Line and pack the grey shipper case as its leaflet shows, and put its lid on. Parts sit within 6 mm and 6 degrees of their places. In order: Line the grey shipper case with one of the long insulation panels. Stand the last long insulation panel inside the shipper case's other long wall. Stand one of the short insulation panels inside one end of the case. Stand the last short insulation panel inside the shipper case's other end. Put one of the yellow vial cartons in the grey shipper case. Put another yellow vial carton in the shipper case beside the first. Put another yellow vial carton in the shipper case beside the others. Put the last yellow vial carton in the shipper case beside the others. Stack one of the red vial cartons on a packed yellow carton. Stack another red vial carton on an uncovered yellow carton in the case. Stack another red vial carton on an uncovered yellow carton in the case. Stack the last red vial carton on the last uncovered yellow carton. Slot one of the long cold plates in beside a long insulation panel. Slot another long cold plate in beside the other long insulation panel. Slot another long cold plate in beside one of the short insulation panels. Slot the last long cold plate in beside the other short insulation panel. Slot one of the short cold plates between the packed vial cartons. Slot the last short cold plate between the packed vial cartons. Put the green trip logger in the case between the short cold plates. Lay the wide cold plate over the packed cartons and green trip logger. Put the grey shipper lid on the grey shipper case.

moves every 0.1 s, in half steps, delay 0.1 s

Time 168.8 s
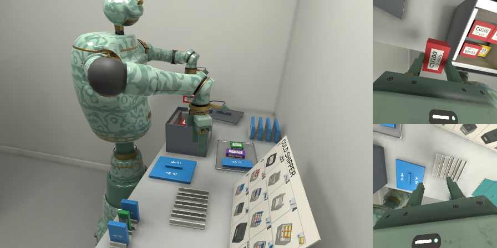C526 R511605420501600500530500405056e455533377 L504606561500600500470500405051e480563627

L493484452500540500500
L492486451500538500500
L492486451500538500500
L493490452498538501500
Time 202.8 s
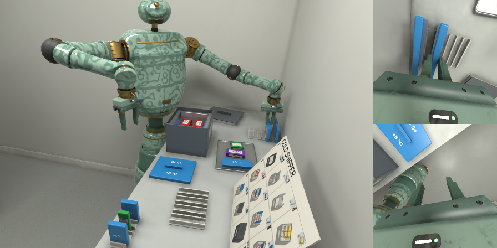C526 R443605455501600500447500415056e374533470 L620640542501600500403500523016e572579596

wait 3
L499498502
hold
hold
L498472501
L494446500500502500500
L469428498498512499500
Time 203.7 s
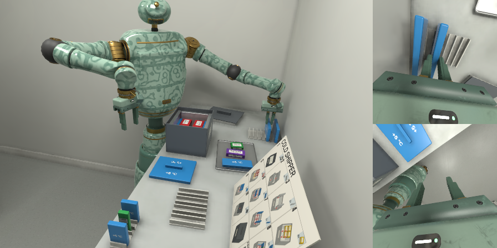C526 R443605455500600500447500415056e374533470 L620636542501600500403501523016e573577598

L441424497499524502500
L420424497499532502500
L412428495499536502500
L410430495501536502500
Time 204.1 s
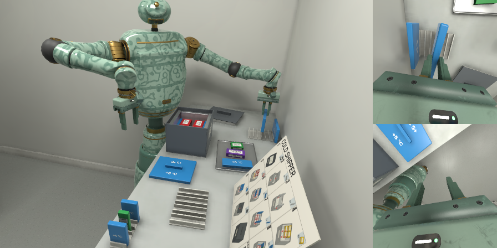C526 R443605455500600500447500415056e374533470 L608621542501600499408501540016e575575607

L408430494501536502500
L408432494501538502500
L406436496499538502500
L406442496499538502500
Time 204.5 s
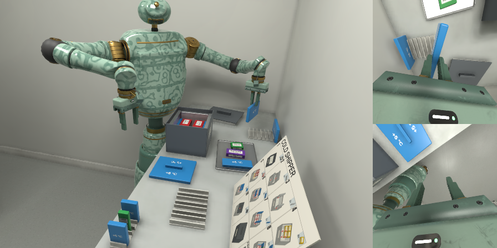C526 R443605455500600500447500415056e374533470 L589607541501600500422501563016e578569610

L404448495502538501500
L402452495502540501500
L403458493499540502500
L402466495499540502500
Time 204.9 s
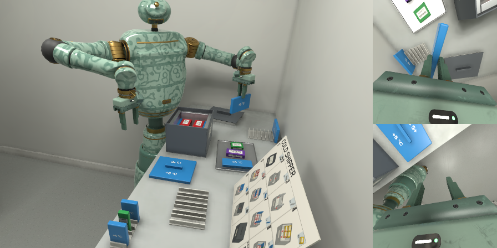C526 R443605455500600500447500415056e374533470 L569597539501600500442501581016e579563607

L404472495501540502500
L404476495501538502500
L402480495499538502500e497472456
L402488495500540500500e495472449
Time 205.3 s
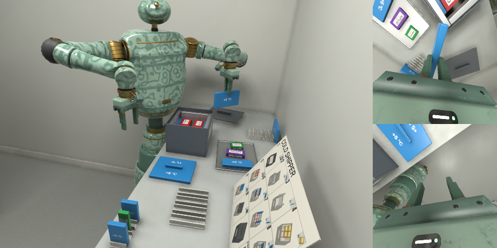C526 R443605455500600500447500415056e374533470 L550592538501600500467500594016e579558599

L404492495500540500500
L406496496501538502500
L404498495501538502500
L404502495499538502500
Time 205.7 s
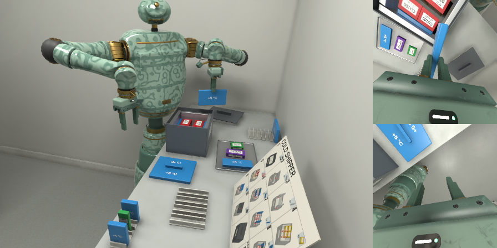C526 R443605455500600500447500415056e374534470 L530591537501600500494500600016e576555586

L408504496500538500500
L426514497500530500500e466522441
L451524497499520502500e476534467
L475518500499510502500
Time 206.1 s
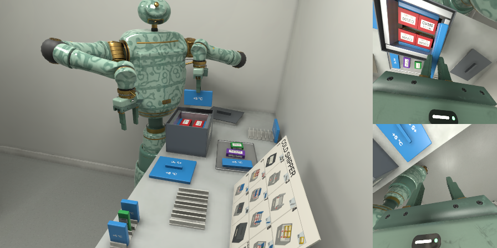C526 R442605455501600500447500415056e374533470 L513593536501600500518500598016e570559574

hold
L498498501
hold
L500502500
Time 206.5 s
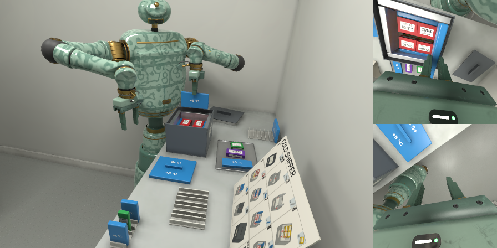C526 R443605455500600500447500415056e374533470 L511595536500600500521500598016e569560573

L502524501
L501546502499500502500
L501554504
L500550506e492558521
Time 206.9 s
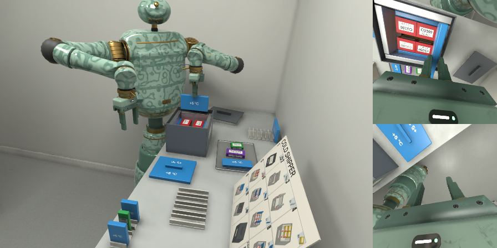C526 R443605455501600500447500415056e374533470 L511602536500600500521500598016e568567576

L500542508e493546519
L501532511502500501500e495534517
L500526506e497522512
L499526502e493524511
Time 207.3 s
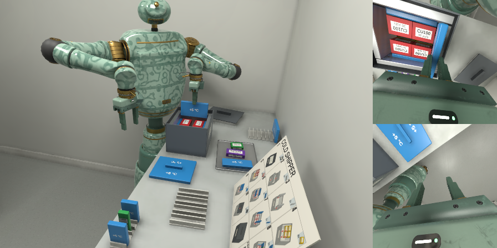C526 R443605455501600500447500415056e374534470 L511610538499600501521499598016e567576579

L499532502
L499536502
L499540502
L500538500
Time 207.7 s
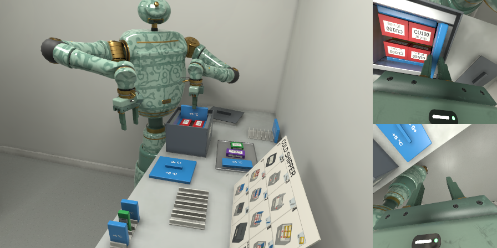C526 R443605455501600500447500415056e374533470 L511618538499600501521499598016e565583582

L500532500
L500522500
L499512502498500499500
hold
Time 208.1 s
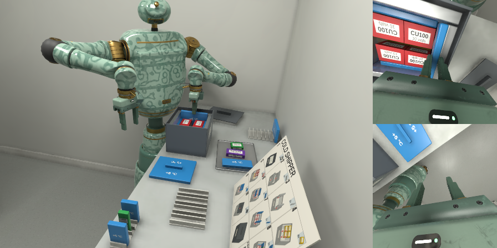C526 R443605455501600500447500415056e374533470 L511624538499600501521499598016e563587585

hold
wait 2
L502498501
L502500499500500500510
L502500499500500500505
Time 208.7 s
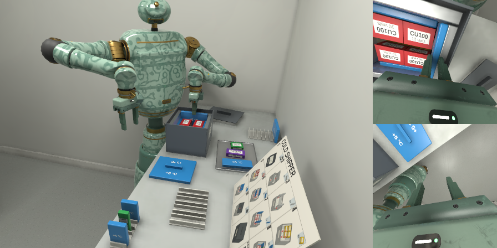C526 R443605455501600500447500415056e374533470 L512624538499600500521500598016e563587585

hold
hold
L499498502
L499488502
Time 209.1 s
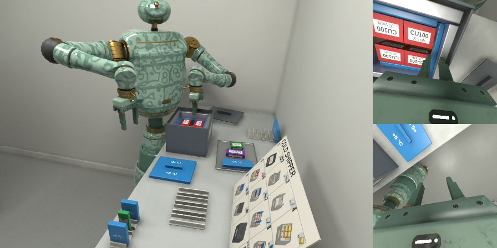C526 R443605455501600500447500415056e374533470 L512624537499600500521500598021e563587585

L502476501
L508454500500498500500e516464486
L521440499501492498500e526450488
L549456501499480496500
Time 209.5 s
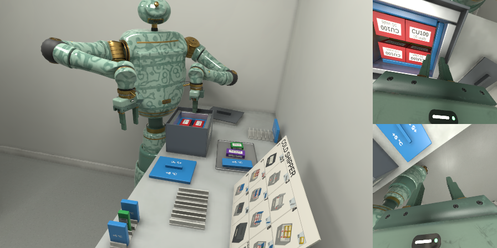C526 R443605455501600500447500415056e374533470 L513617538500600500520500598021e566580583

L580480503499470496500
L595492502497464495500
L598494503498462493503
L598494503498462493500e520490557
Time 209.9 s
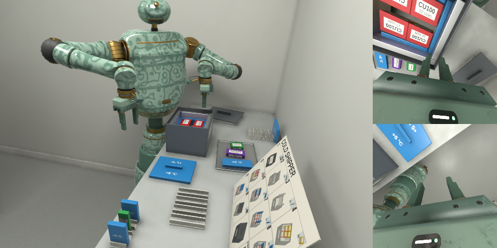C526 R443605456501600500447500415056e374533470 L529613538503600499498501600021e573574593

L596496503498462493500
L596500503496462493500
L597502501495464495500
L598504503495464495500
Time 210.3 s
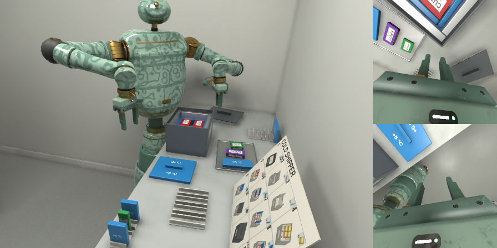C526 R443605455501600500447500415056e374533470 L550612538508600498471504596024e576573604

L596506503493464494503
L596506503494462492500
L595510502494464492500e498508522
L595512500493464494500e496512515
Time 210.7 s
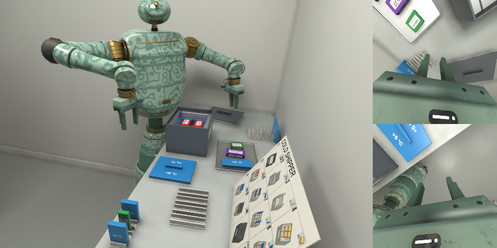C526 R443605456501600500447500415056e374533470 L570613539512599497447509584027e576573610

L596516503493462494500
L596516503493462494500
L596520503491464494500
L595520500491464494500
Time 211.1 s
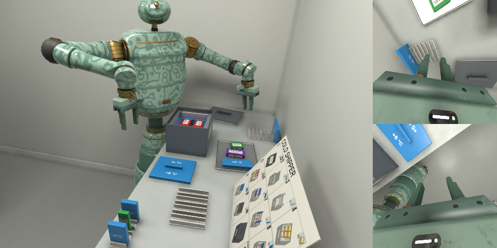C526 R443605455501600500447500415056e374533470 L591617539516599496426514566027e576574612

L595524500491464494503
L595526500491464494500
L597528501489464493500
L595532500489464493500
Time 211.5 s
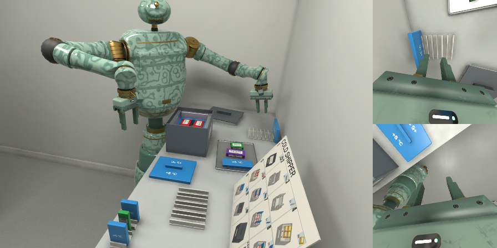C526 R443605455501600500447500415056e374533470 L612622540521598495412520543030e575576609

L587538498489468495500
L567548497493478496500
L542548497497490497500
L518532496499496498500
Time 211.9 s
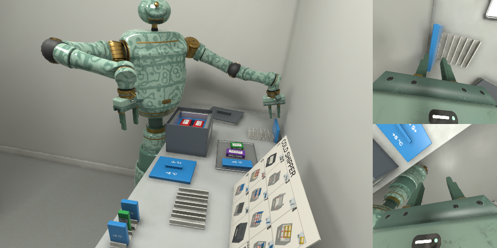C526 R443605455501600500447500415056e374533470 L628631540524597494406524524030e574577601

hold
L499502498499500498500
L498500499
hold
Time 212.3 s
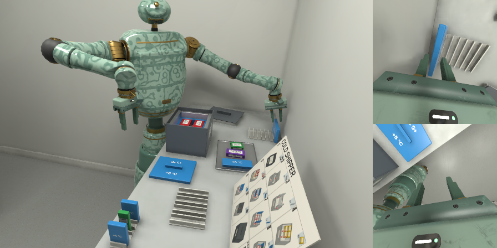C526 R443605455501600500447500415056e374533470 L630634539525597494406525523030e573578601

hold
L502508499
L504518499
L506524502
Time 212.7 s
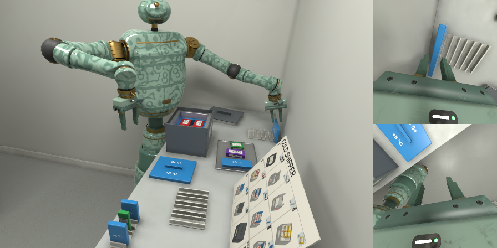C526 R443605455501600500447500415056e374533470 L630635539525597494406526523030e573579600

L504522501499500502500
L504516501
L504510501
hold
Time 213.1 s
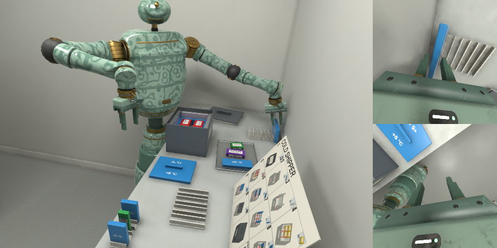C526 R443605455501600500447500415056e374533470 L631639539524597494406525523030e572579598

hold
L498500499
L498500499500498500495
hold
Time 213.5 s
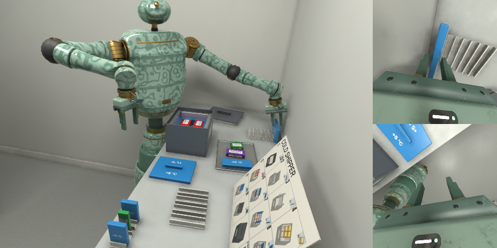C526 R443605455501600500447500415056e374533470 L631640539524597494406525522025e572579598

L500498500500500500495
hold
L500498500500500500495
hold
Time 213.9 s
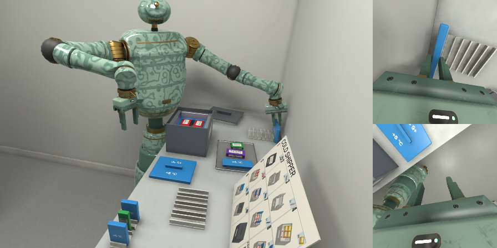C526 R443605455501600500447500415056e374533470 L631640539524597494406525522018e572579598

L500500500500500500495
hold
L500500500501500498495
hold
hold
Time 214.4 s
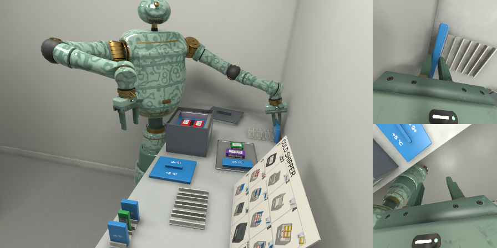C526 R443605456501600500447500415056e374533470 L631640539524597494406525522018e572579598

L493494504498500499500
L486486507
L481480508500500500504
L481480508
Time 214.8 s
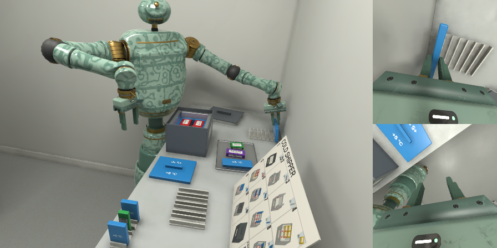C526 R443605455500600500447500415056e374533470 L629638540524597494406525522016e573580602

L480480505500500500504
L482478506
L489474503
L496470501
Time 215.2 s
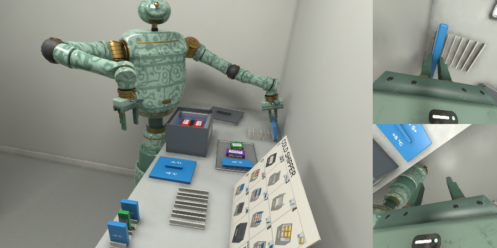C526 R443605455501600500447500415056e374533470 L625634541524597494406525522016e573579606

L500478500
hold
hold
hold
L472480490502508501500
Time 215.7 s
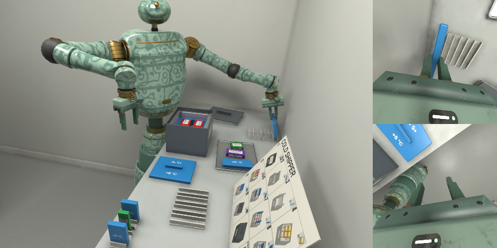C526 R443605455500600500447500415056e374533470 L625631541524597494406525522016e574578606

L444460479506518502500
L424446474508526502500
L416440472507530504500
L413438471507532504500
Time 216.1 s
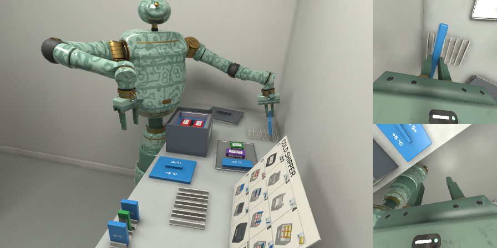C526 R443605455500600500447500415056e374533470 L614623537523597494410523536016e575577607

L411438468507532504500
L412438466507532504500
L409438468507532504500
L409440468507532504500
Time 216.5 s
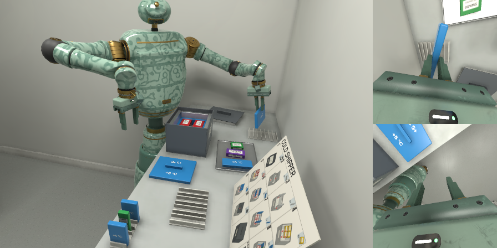C526 R443605455500600500447500415056e374533470 L596611530519598495420519557016e576572602

L407444467507534504500
L405450467507534504500
L402452466507536504500
L398458465507536506500
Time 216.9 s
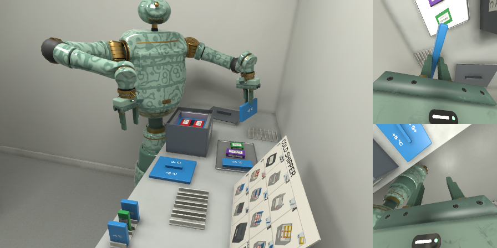C526 R443605455500600500447500415056e374533470 L576600523516599496435513575016e576565593

L398464465507536506500e487474439
L398470465507536506500
L396474464505538505500e480468437
L396478464505538505500
